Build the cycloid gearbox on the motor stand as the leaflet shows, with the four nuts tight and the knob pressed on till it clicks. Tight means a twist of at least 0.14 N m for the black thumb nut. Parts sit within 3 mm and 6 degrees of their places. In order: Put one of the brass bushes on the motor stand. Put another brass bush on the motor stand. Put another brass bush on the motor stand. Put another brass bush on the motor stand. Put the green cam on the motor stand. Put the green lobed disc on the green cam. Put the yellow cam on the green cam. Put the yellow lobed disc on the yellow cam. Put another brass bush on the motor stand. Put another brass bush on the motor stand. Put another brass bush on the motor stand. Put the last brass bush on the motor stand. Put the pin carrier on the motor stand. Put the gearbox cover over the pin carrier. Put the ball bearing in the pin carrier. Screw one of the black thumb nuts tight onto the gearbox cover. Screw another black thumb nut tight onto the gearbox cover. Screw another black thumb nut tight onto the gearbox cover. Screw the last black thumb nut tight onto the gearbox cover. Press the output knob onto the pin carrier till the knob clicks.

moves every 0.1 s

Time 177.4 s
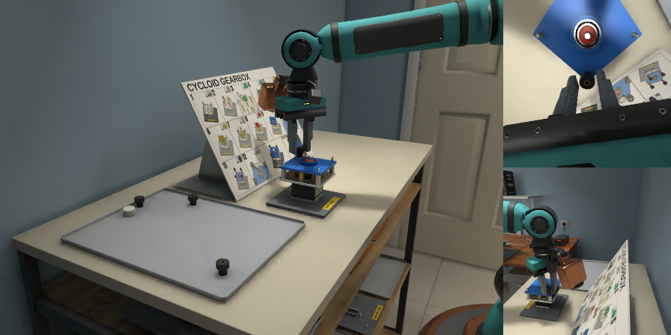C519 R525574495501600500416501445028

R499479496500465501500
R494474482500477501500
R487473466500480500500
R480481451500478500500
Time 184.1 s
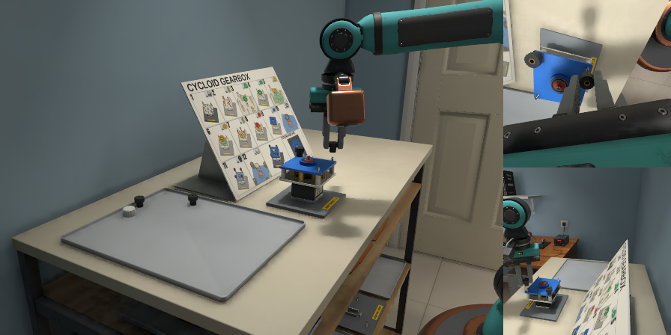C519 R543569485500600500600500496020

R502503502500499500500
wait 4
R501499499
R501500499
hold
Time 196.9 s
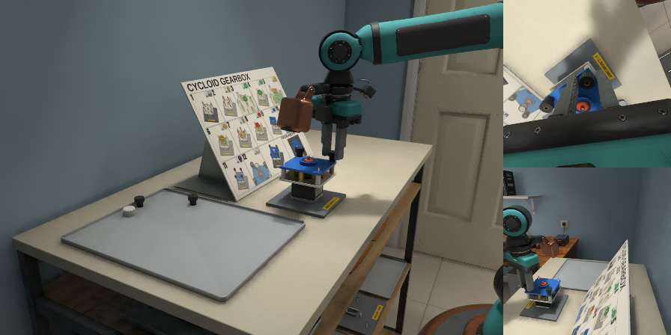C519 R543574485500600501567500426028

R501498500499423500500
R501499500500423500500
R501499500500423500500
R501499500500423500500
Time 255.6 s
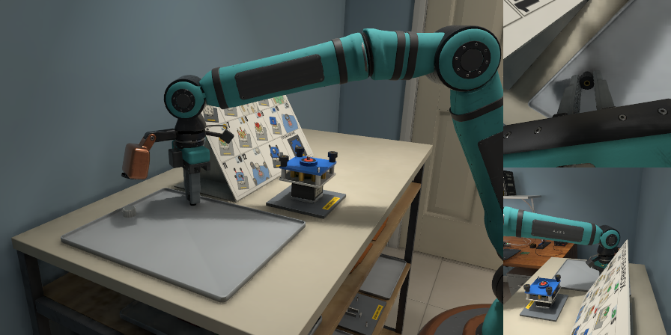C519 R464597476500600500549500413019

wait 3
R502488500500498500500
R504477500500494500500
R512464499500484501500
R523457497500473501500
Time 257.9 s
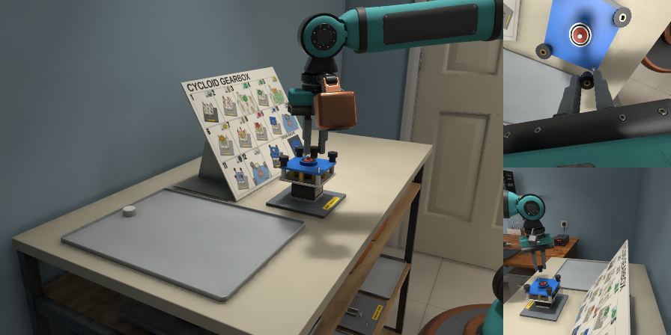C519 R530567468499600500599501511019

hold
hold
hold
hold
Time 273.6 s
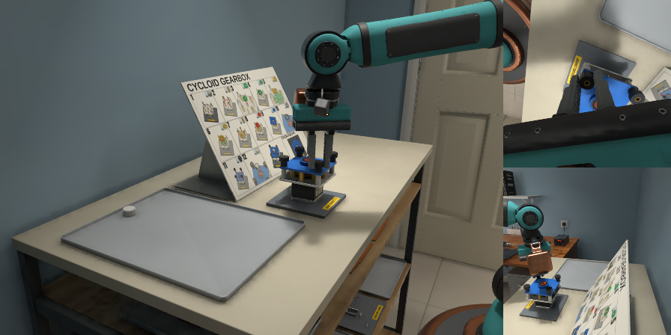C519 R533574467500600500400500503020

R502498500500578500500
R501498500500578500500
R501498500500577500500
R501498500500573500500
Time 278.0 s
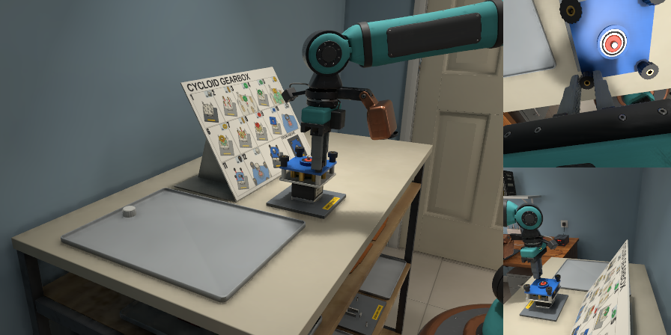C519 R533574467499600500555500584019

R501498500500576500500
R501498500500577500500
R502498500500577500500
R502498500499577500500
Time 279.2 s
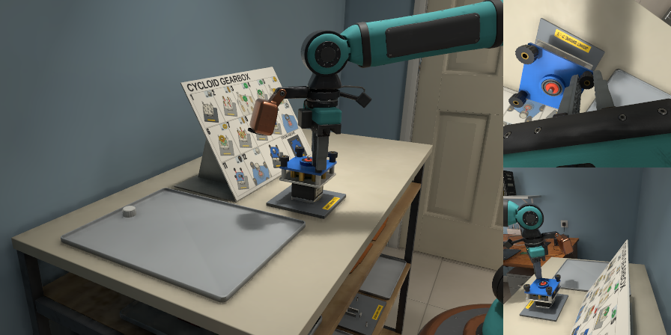C519 R533574467500600500507500400019

R502498500500577500500
R502498500500577500500
R502498500500577500500
R502498500500577500500
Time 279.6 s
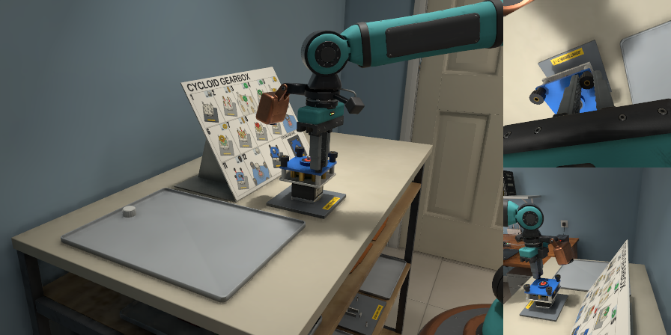C519 R533574467500600500431500428019

R502498500500577500500
R502498500500578500500
R502498500500578500500
R502498500500577500500
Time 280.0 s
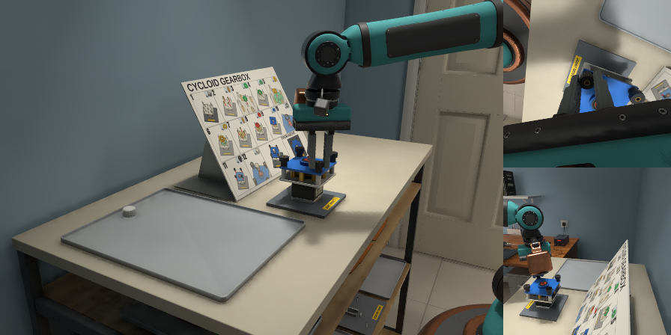C519 R533574467500600500400500504019

R502498500499577500500
R501498500499577500500
R501498500499577500500
R501498500499573500500
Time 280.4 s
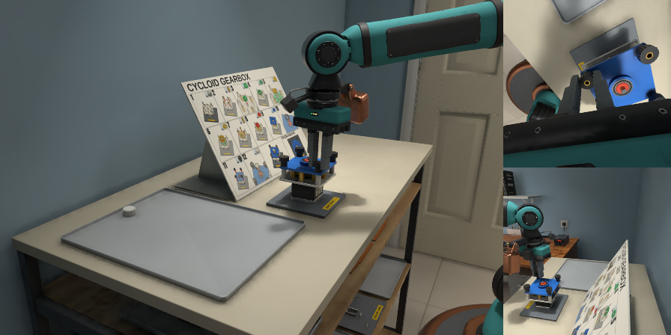C519 R533574467500600500436500576019

R501498500500554500500
hold
R502498500500514500500
hold
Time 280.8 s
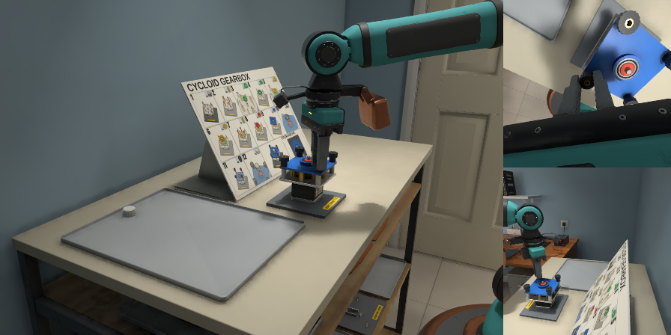C519 R533574467500600500476500597019

hold
hold
hold
R502498500500476500514
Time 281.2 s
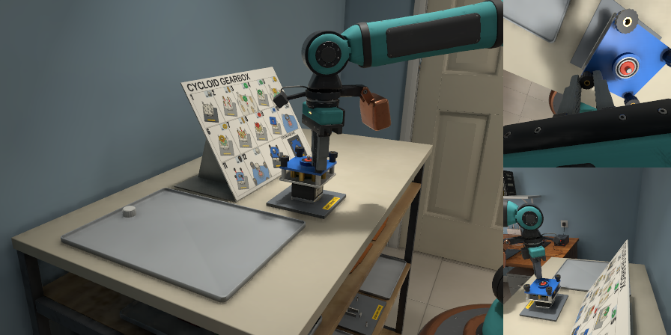C519 R533574467500600500478500598019

R502498500500453500508
R501498500500434500500
R501499500500427500500
R501499500500424500500
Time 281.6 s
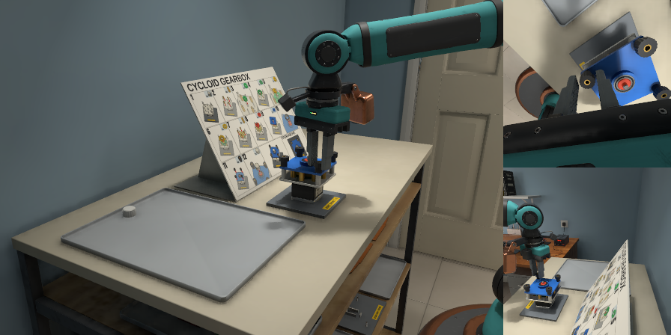C519 R533574467500600500429500570027

R502499500500423500500
R501498500500423500500
R501498500500423501500
R501498500500423501500
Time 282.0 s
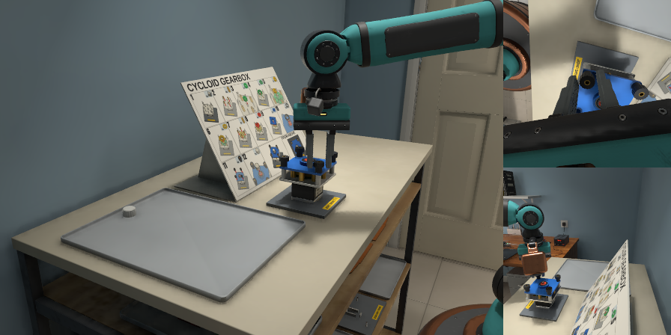C519 R533574467501600500400501494027

R502499500500423501500
R502499501500423501500
R502499501500423501500
R501499501500423500500
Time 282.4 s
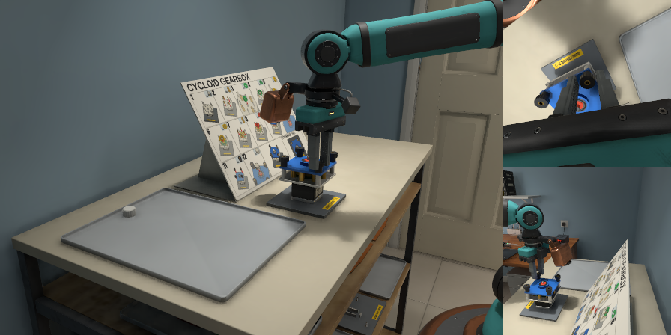C519 R533574467501600500437500422027

R501499500500423500500
R501499500500423500500
R501499500500423500500
R502498500500423501500
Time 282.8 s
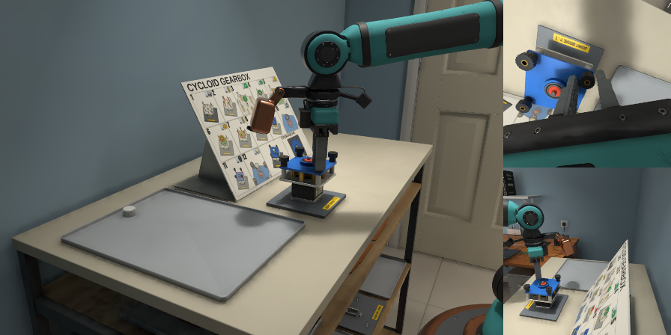C519 R533574467501600501515501401027

R501498500500423500500
R501498500500423500500
R501499500500423500500
R501499500499423500500
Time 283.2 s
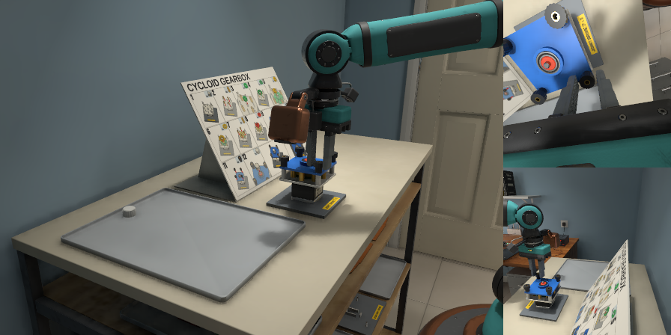C519 R533574467500600501584501445027

R502499500499423500500
R501499500500423500500
R501499500500423500500
R501499500500423500500
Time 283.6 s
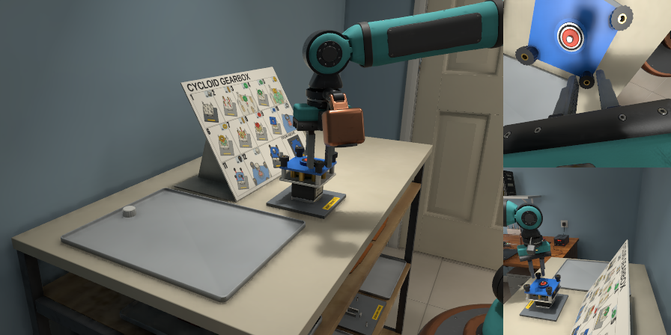C519 R533574467499600500597501525027

R501499500500423500500
R501499500501423500500
R501498500501427500500
R501498500501446500500
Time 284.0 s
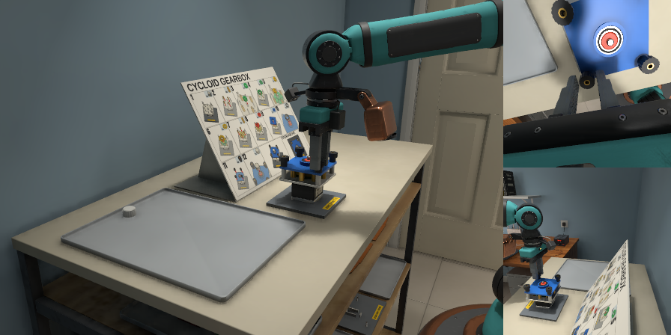C519 R533574467499600500547501588027

R501498500500472500472
R502499500500509500500
R502499500500539500500
R502499500500560500500
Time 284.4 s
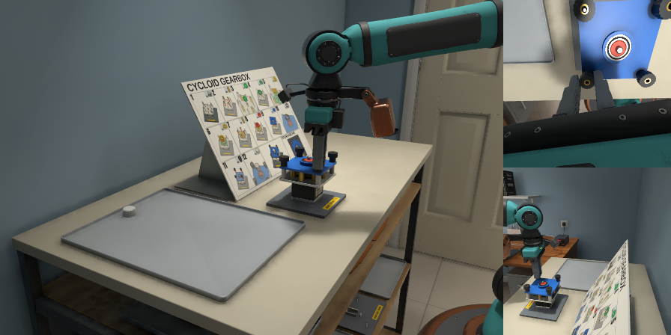C519 R533574467499600500532501595021

R502499500500569500500
R502499500500573500500
R502499500500574500500
R502499500499574500500
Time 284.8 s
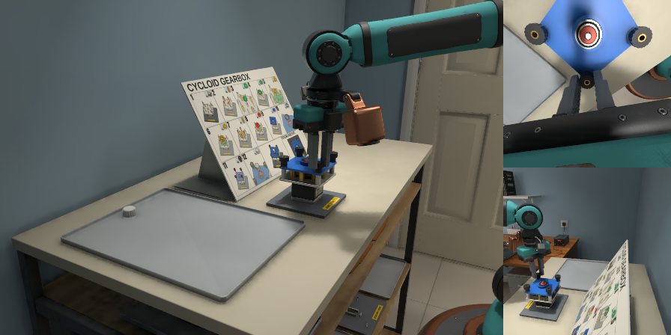C519 R533574467499600500591500540021

R502499500499574500500
R502499500499573500500
R502499500499573500500
R502499500500574500500
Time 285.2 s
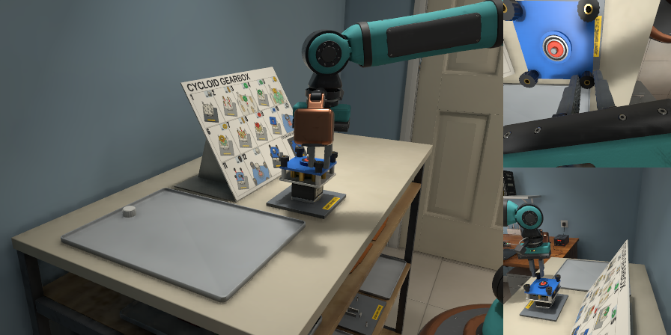C519 R533574467500600500593500463021

R502499500500574500500
R502499500500574500500
R502499500500574500500
R502499500500574500500
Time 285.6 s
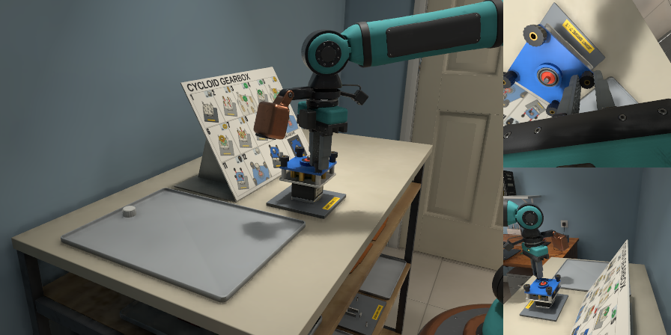C519 R533574467500600501538500408021

R502499500500573500500
R502499500500573500500
R502499500500573500500
R502499500500574500500
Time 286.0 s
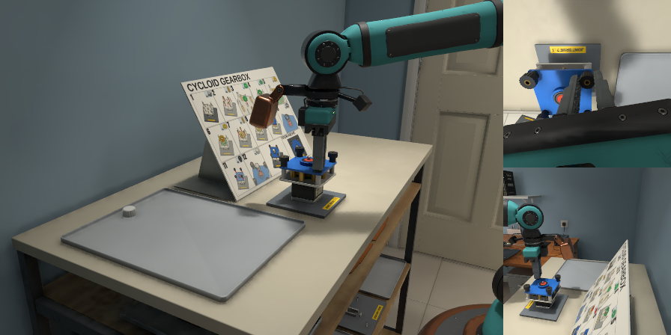C519 R533574467500600500461500408021

R501499500500574500500
R501499501500574500500
R501499501500574500500
R501499501500574500500
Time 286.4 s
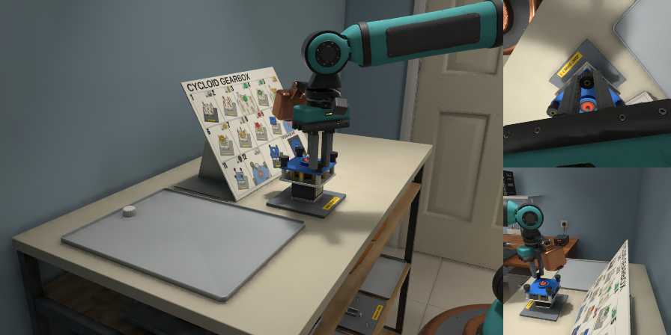C519 R533574467500600500411500454020

R501499501500571500500
R502499501500553499500
R502498500500532499500
hold
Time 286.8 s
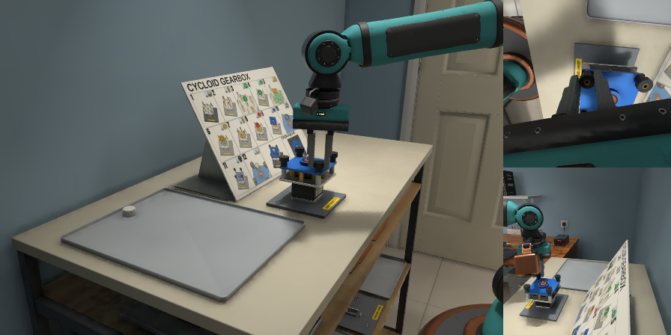C519 R533574467500600499403500524021

hold
hold
hold
R502498500500515500500
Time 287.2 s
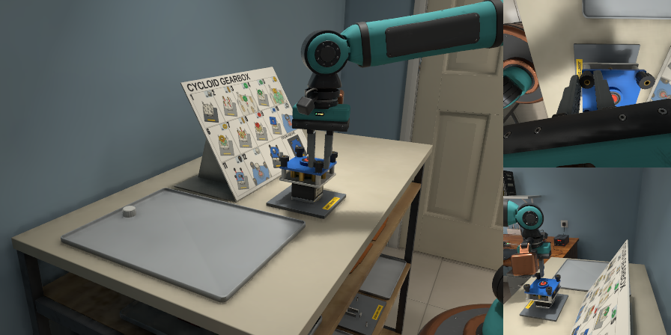C519 R533574467500600500404501528020

R502498500500529500500
R501499500500541500500
R501499500500544500500
R501499500500533500500
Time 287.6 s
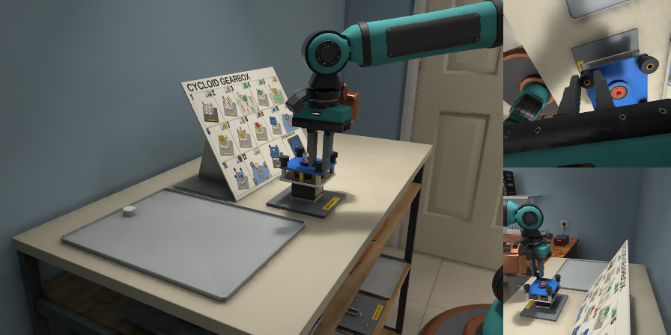C519 R533574467500600500419500559020

hold
hold
R502499500500504500500
hold
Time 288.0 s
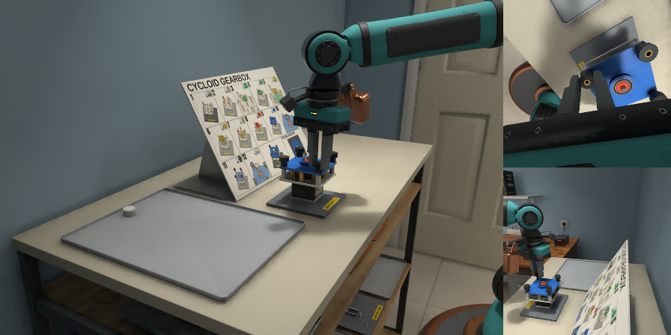C519 R533574467500600500430500572020

hold
hold
R502499500500501500514
R502499500500501500507
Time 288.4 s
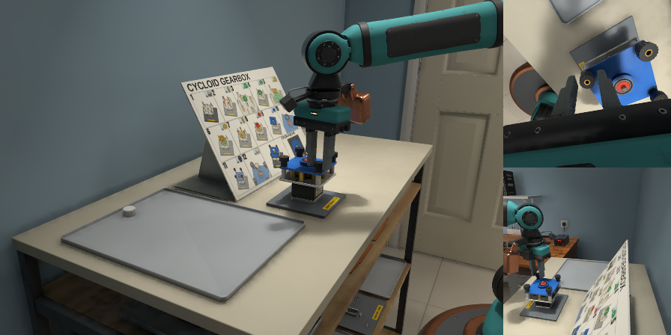C519 R533574467500600500431500572034

hold
hold
R501498500500496500500
R501498500500477500500
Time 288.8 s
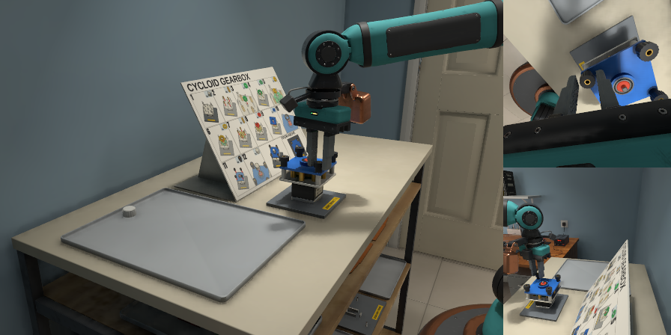C519 R533574467500600500430500571027

R501498500500454500500
R501499500500437500500
R501499500500428500500
R501499500500424500500
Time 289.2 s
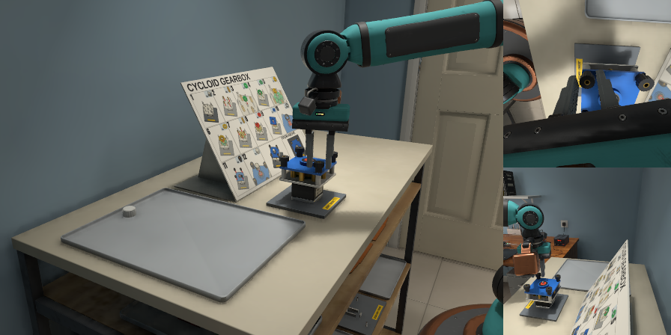C519 R533574467501600500401501514027

R502499500500423501500
R502499500500423501500
R502499501500423501500
R501498501500423501500
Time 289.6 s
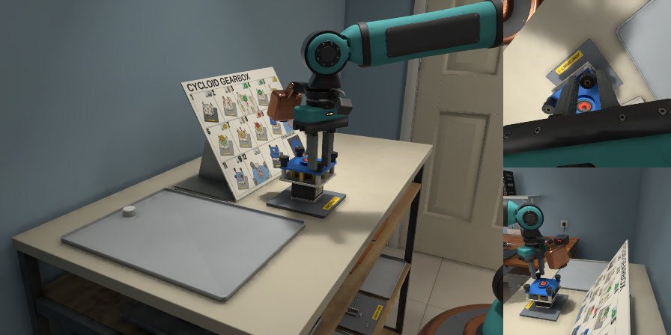C519 R533574467501600500417501444027

R501498501500423500500
R501498500500423500500
R501499500500422500500
R501499500500422500500
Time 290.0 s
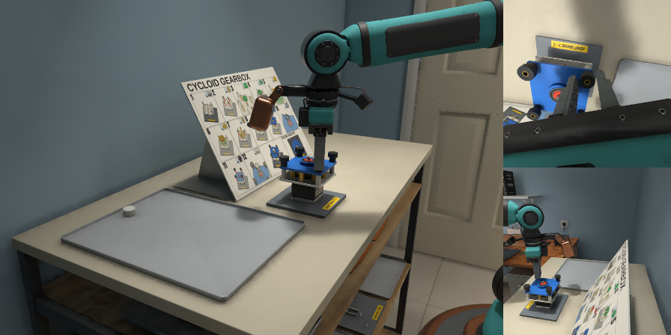C519 R533574467501600501496501400027

R502499500500423500500
R502499500499423500500
R501497500499427500500
R500489500499445500500
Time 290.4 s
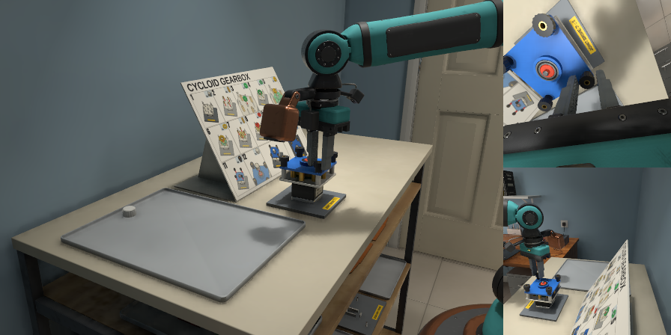C519 R533574467500600501570500429027

R497480500500465500500
R482474499500477500500
R463474498500480500500
R446481497500479500500
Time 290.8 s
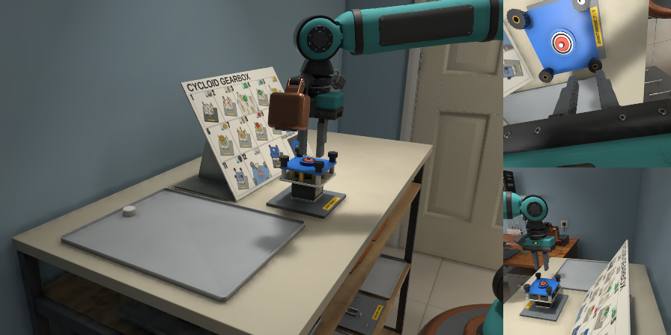C519 R526567467500600501588500452027

R435489496500477500503
R431496495500476500500
R430502495500476500500
R430507496500475500500
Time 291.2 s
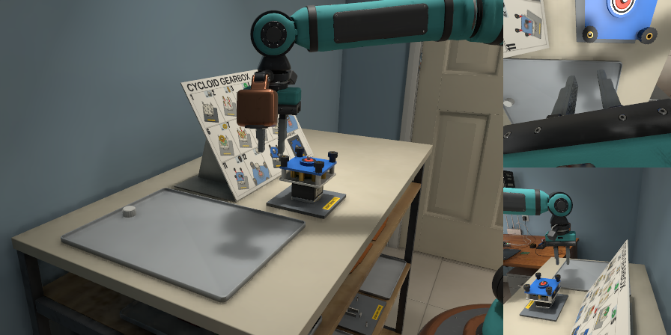C519 R508565466500600501596500473030

R430510496500475501500
R430513496500475501500
R431516496500475501500
R431518496500475500503
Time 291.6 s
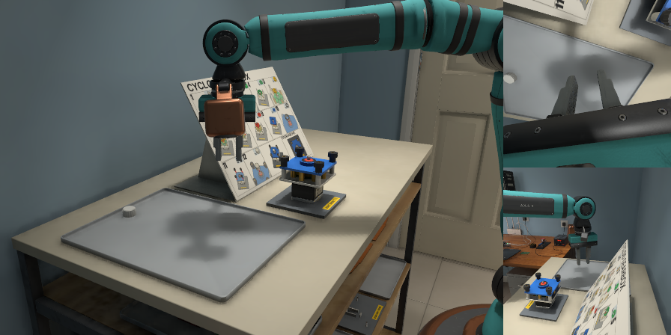C519 R483570465500600500600500503031

R431519496500475500500
R431519496500476501500
R432519496500476501500
R432520496500476501500
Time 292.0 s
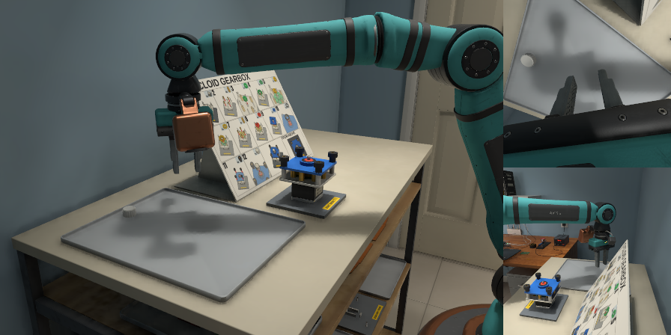C519 R461576464500600500596500530033

R432520496500475501500
R433522496500475500503
R436523496500476500500
R448525496500479500500
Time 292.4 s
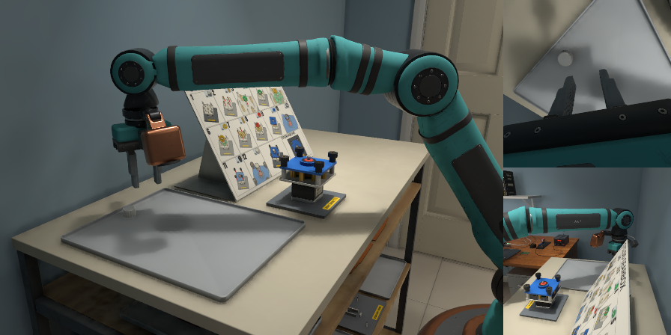C519 R440584462500600500584500554036

R462525497500483501500
R478520499
R489514500
R495508500
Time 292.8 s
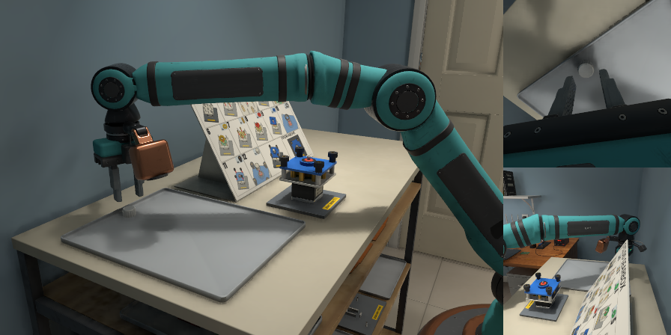C519 R432590462500600500577500563036

hold
hold
hold
hold
R502507500
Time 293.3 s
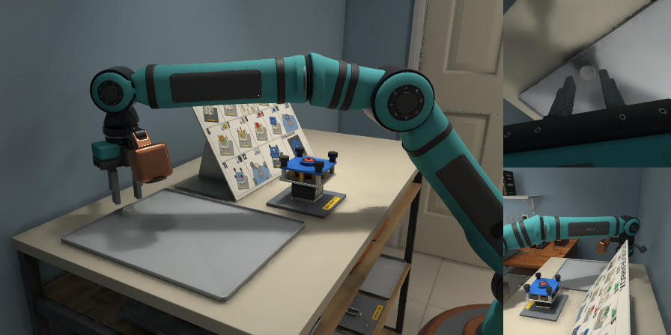C519 R431591462500600500577500563036

R502515500
R502520500
R502518500
R502512500
